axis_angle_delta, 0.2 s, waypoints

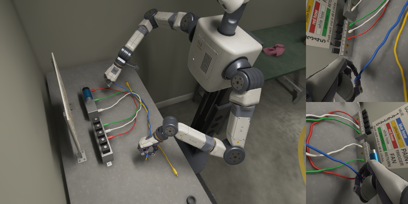R 517 -325 71, 30 -29 -91, 67 74 -1, 0, tips 17 41 106, 19 50 108, 6 45 62, -10 43 56, -22 42 51. L 480 212 66, 15 42 -89, -79 59 15, 3, tips 18 -33 107, 20 -58 108, 6 -45 62, -10 -43 56, -22 -42 51. Base. Camera 716 612 1026, -32 -56 -76, -91 40 9

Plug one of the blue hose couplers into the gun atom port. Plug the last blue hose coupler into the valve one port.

right position: 1.1 2.6 0.7; rotation: 0.31 0.45 0.84 9.9; thumb: 0.4 1.9 -1.2; index: 0.4 -1.8 -1.4; middle: 0.0 0.0 0.1; ring: 0.0 0.0 0.0; little: 0.0 0.0 0.0
left position: 1.5 -1.4 0.9; rotation: -0.48 0.25 -0.84 9.5; gripper: 0.0; thumb: 0.3 -1.7 -1.0; index: 0.2 1.5 -1.0; middle: 0.0 0.0 0.0; ring: 0.0 0.0 0.0; little: 0.0 0.0 0.0
base: 0.0 0.0 0.0
